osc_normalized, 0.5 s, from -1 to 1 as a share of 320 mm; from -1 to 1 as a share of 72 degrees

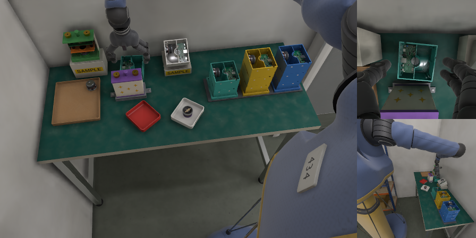R 727 -631 94, 6 -15 -99, -94 -34 0, 112, tips 0 -68 177, 15 66 178, -15 66 178. Base. Camera 286 126 980, 15 -50 -85, -96 -27 -1

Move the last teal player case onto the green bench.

[-0.002, -0.002, -0.029, 0.001, 0.000, -0.017, -0.47, 0.000, 0.000, 0.000, 0.000, 0.000, 0.000, 0.000, 0.000, 0.000, 0.000, 0.000, 0.000]
